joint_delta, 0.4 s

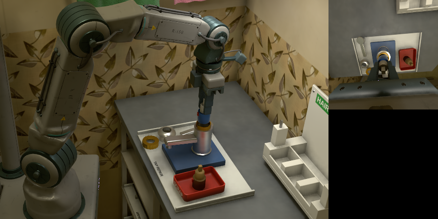R joints 21 12 47 102 -9 70 12, 470 144 1019, 0 0 -100, 28 -96 0, 24. Torso joints 410. Camera 268 -1086 1853, 6 82 -56, 100 -5 3

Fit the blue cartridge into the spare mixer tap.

R498504497507497490506498
